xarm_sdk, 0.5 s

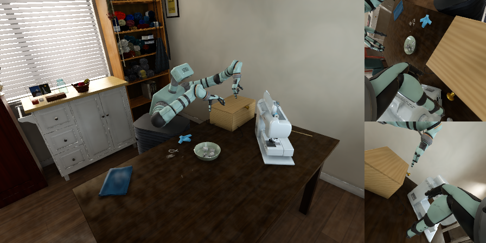R 546 -185 292, 19 18 -97, 70 67 26, 81, tips 12 -10 103, 18 88 105, 3 90 105. L 641 118 285, 43 27 -86, 30 86 41, 60, tips 13 10 103, 13 -88 104, 5 -37 62. Base. Camera 860 -1364 845, -39 79 -47, 91 40 -8
right.set_servo_cartesian([545.7, -184.6, 292.2, 164.8, -0.1, 133.7])
right.set_gripper_position(850)
right.move_thumb(12.5, -10.4, 103.2)
right.move_index(17.9, 87.7, 104.7)
right.move_middle(3.3, 89.8, 105.4)
left.set_servo_cartesian([640.8, 117.7, 285.0, 154.5, 16.7, 153.1])
left.set_gripper_position(634)
left.move_thumb(12.8, 10.2, 103.3)
left.move_index(12.7, -88.1, 104.1)
left.move_middle(5.2, -36.9, 62.5)
base.move(0.0, 0.0, 0.0)

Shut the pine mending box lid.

right.set_servo_cartesian([545.9, -184.6, 292.0, 164.9, 0.0, 133.7])
right.move_thumb(12.6, -10.7, 103.5)
right.move_index(18.0, 89.6, 104.6)
right.move_middle(3.3, 90.0, 105.3)
left.set_servo_cartesian([619.6, 119.9, 302.0, 154.7, 20.6, 153.1])
left.set_gripper_position(635)
left.move_thumb(12.8, 10.4, 103.7)
left.move_index(12.8, -89.3, 104.1)
left.move_middle(5.2, -36.9, 62.4)
base.move(0.1, 0.2, 0.0)
